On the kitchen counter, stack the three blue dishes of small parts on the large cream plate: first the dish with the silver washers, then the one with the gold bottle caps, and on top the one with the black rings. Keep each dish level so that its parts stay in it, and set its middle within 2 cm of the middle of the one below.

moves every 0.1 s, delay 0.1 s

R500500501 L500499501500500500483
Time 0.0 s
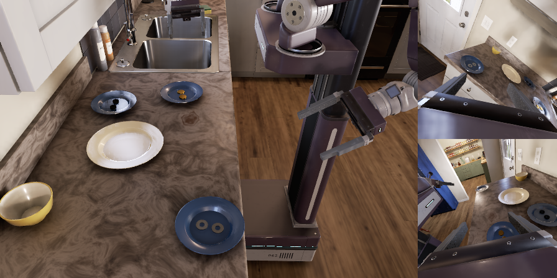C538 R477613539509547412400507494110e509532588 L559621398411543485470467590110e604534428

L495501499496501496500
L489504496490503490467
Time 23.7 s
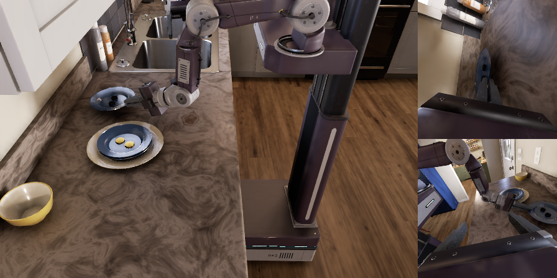C538 R477614540509547412400507494110e509531588 L422660497415536539532593485004e494574471

L511479476501497503500
L517485462501495502500
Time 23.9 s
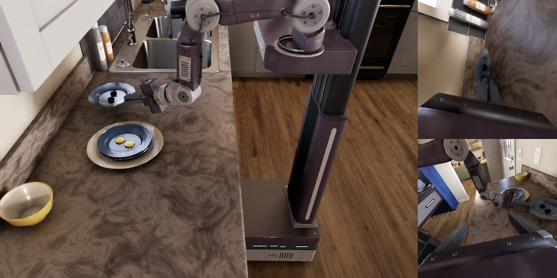C538 R477614540509547412400507494110e509531588 L424655494414533538530594486004e494571470

L521491452501494501500
L523494448501494501500
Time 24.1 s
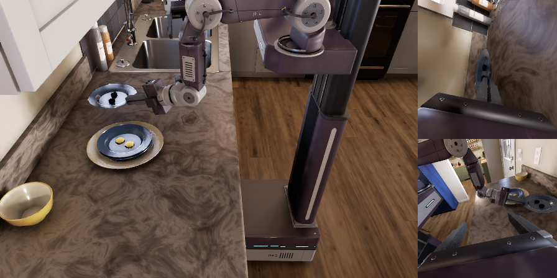C538 R477614540509547412400507494110e509531588 L428652485412532535530595488004e495567464

L524497447500494501500
L524498447500493501500
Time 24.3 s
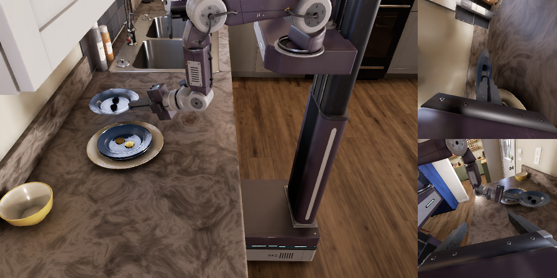C538 R477614540509547412400507494110e509531588 L433651474411532532530595490004e497566456

L524499447500493501500
L523500448500493501500
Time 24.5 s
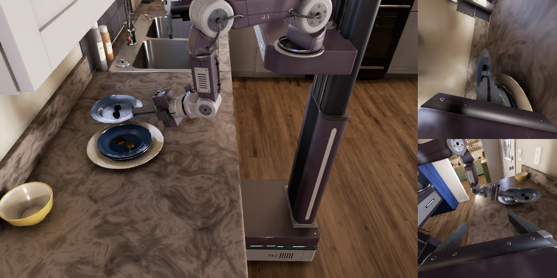C538 R477614540509547412400507494110e509532588 L438651463409532527531595491004e500566447

L522501451500494500500
L521500455500494500500
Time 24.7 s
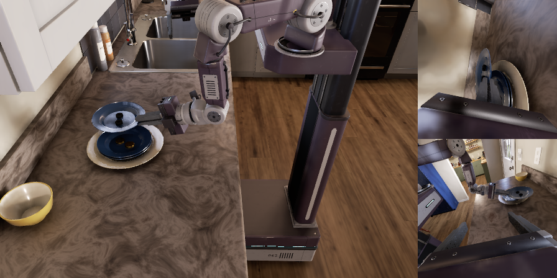C538 R477614540509547412400507494110e509532588 L443652452408532523531595492004e505566439

L516500466500495501500
L510500478500497501500
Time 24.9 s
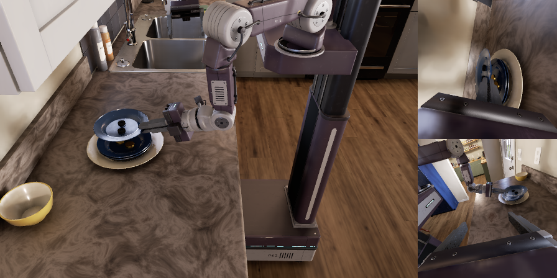C538 R477614539509547412400507494110e509532588 L447652443407532519532595494004e510566432

L505499489
hold
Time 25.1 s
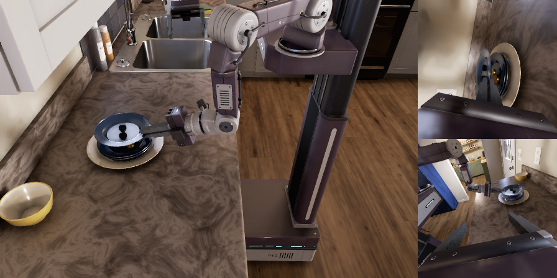C538 R477614539509547412400507494110e509532588 L448652439407532518531595494004e513567428

L501498501500499501500
hold
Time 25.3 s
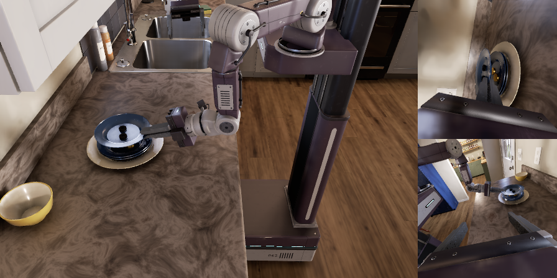C538 R477614539509547412400507494110e509532588 L448652439407532518532595494004e513566428

hold
hold
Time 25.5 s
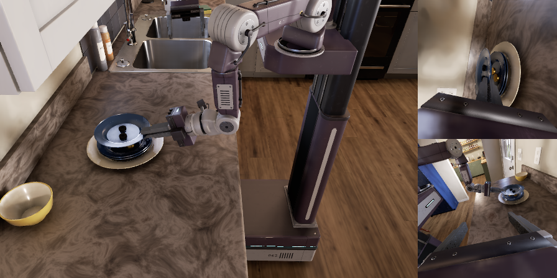C538 R477614539509547412400507494110e509532588 L448652439407532517531595494004e513567428

hold
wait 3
L500502502500500499500
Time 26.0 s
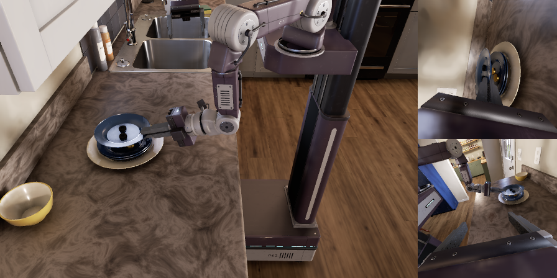C538 R477614539509547412400507494110e509532588 L448652439407532517531595494004e513567428

L500506502499500497500
L500507501499500496500
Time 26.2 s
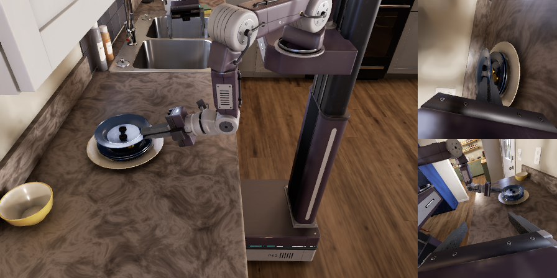C538 R477614539509547412400507494110e509532588 L448653439407534517533594494004e513567428

L501506500499500495500
L501504500499500495500
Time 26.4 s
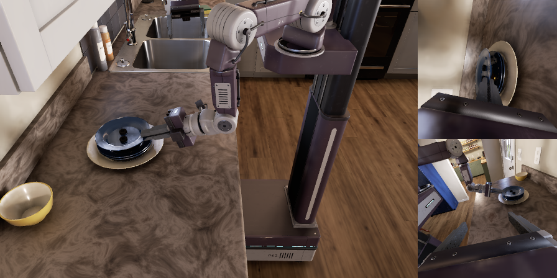C538 R477614539509547412400507494110e509532588 L448655439409537517537593493004e512566429

L501502501499500496510
L501500501499500498509
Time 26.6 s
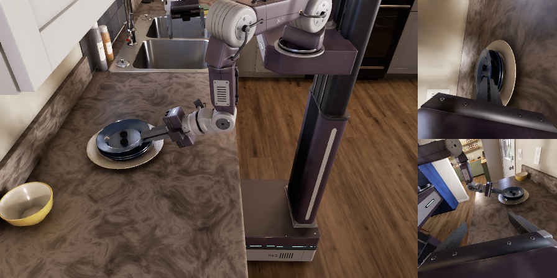C538 R477614539509547412400507494110e509532588 L448656439411541517541591493004e512565430

L501499501
hold
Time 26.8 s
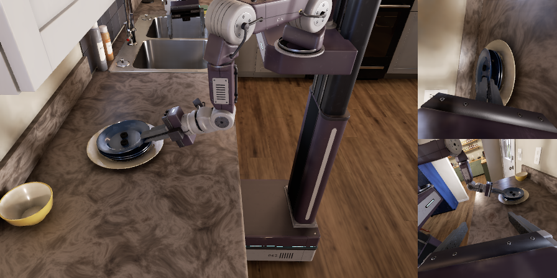C538 R477614539509547412400507494110e509532588 L448656439411543516542590492013e511564430

hold
hold
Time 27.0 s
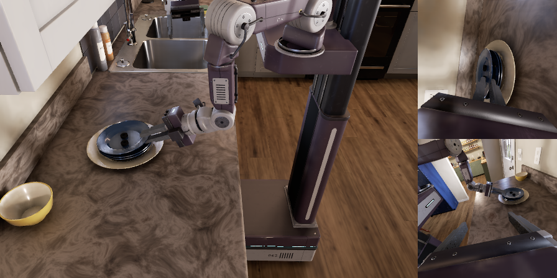C538 R477614540509547412400507494110e509532588 L448656439411543516542590492013e511564430

hold
hold
L501499501499500493500
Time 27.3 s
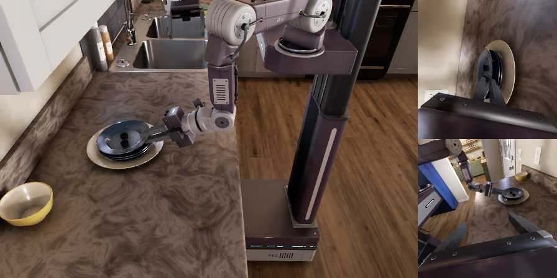C538 R477614539509547412400507494110e509532588 L448656439411542516542591492013e511564430

L501499501498500486500
L501498501497500483500
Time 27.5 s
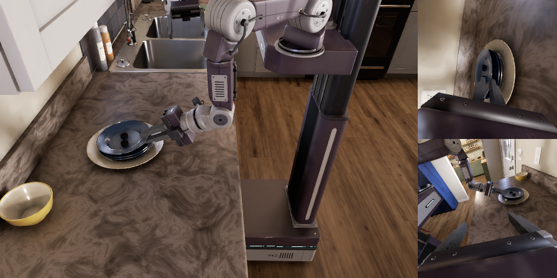C538 R477614539509547412400507494110e509532588 L448656439414548516548588491013e511562431

L502499500496500482500
L504499500496500484500
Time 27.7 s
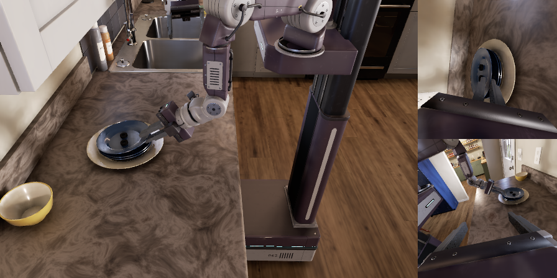C538 R477614539509547412400507494110e509532588 L448656439421559515558581489013e510555434

L506498500497500487500
L509498499498500490500
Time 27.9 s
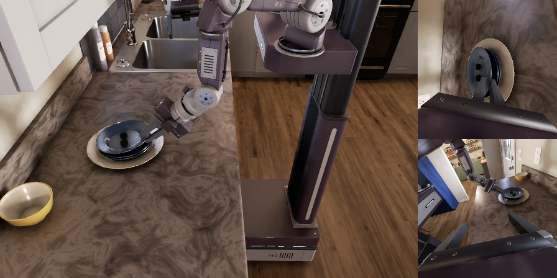C538 R477614540509547412400507494110e509532588 L449657439428568513567573487013e510549437

L511498498499500493500
L515497497
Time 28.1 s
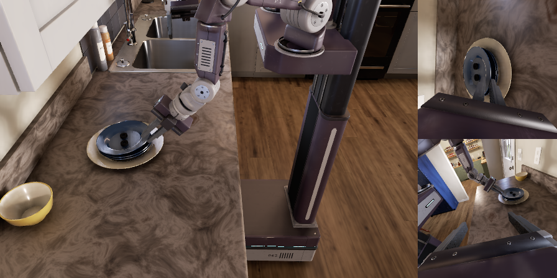C538 R477614540509547412400507494110e509532588 L451656439433573513572568486013e510545439

L519494496
L524487496
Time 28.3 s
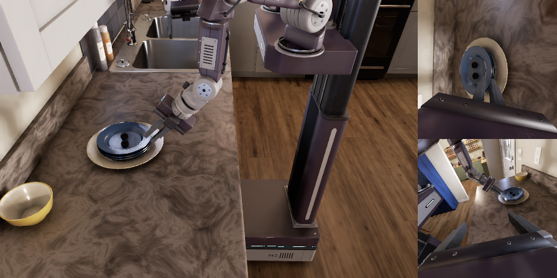C538 R477614540509547412400507494110e509532588 L454656438434574512573567486013e511544439

L528480495500500500533
L532471495500500499500
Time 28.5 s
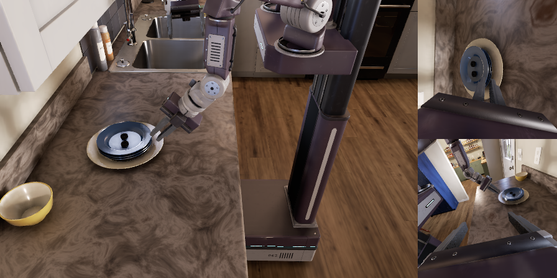C538 R477614539509547412400507494110e509532588 L459653437434574512573567486013e514541437

L535465494500500499540
L535460494500501499540
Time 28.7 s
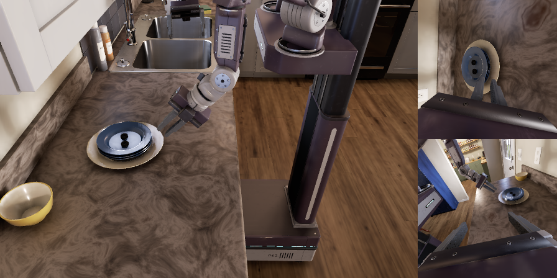C538 R477614539509547412400507494110e509532588 L466646436435575512573567487033e519535436

L533458494500501498540
L529461495500500498540
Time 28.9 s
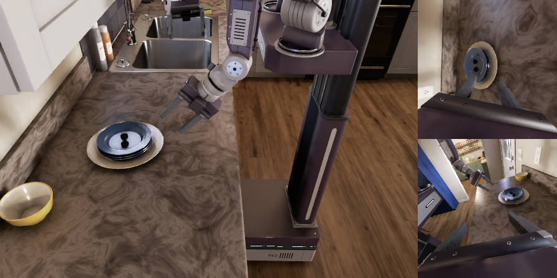C538 R477614539509547412400507494110e509532588 L473638435435575512574566486072e526527436

L525466496500500499523
L519474497
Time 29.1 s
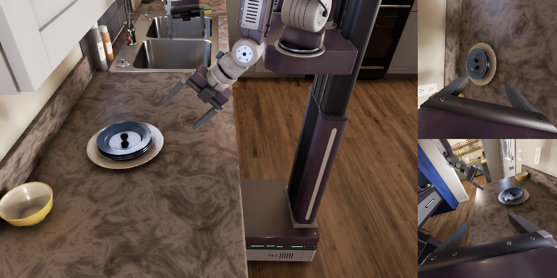C538 R477614540509547412400507494110e509532588 L479630434436576512575565486109e533519439

L513482498500500499500
L507491499
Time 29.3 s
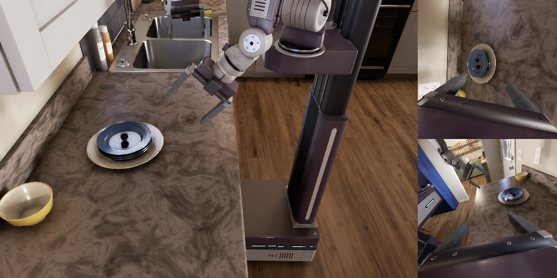C538 R477614540509547412400507494110e509532588 L483625433436576512575565486110e539514442

hold
hold
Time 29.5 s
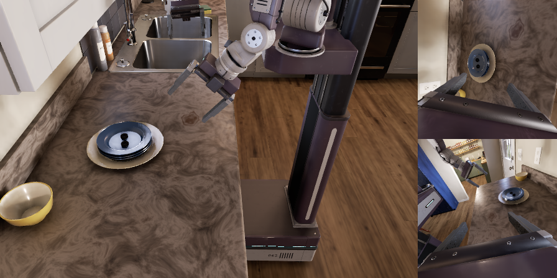C538 R477614540509547412400507494110e509532588 L484623433437577511575564486110e541512443

hold
hold
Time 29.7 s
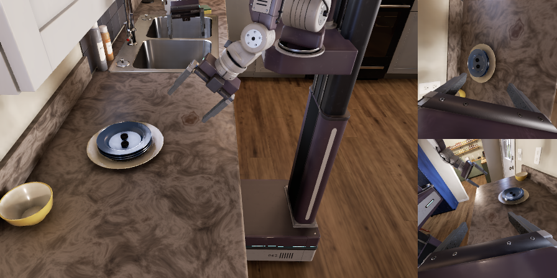C538 R477614540509547412400507494110e509532588 L483624433437577512575564486110e541512443

hold
hold
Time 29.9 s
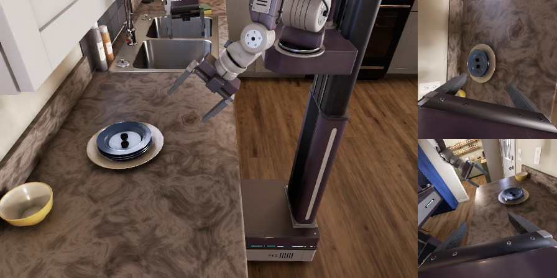C538 R477614539509547412400507494110e509532588 L483624433437577512575564486110e541512443

hold
hold
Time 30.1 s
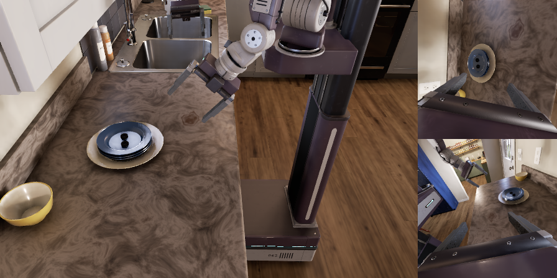C538 R477614540509547412400507494110e509532588 L483624433437576512575564486110e541512443

hold
hold
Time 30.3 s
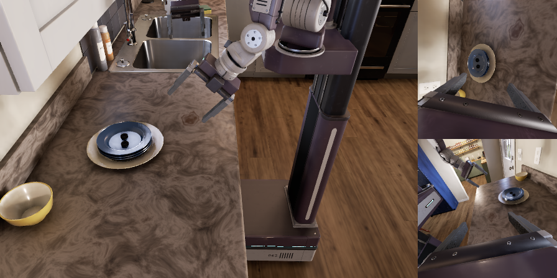C538 R477614540509547412400507494110e509532588 L483624433437576512575564486110e541512443

done
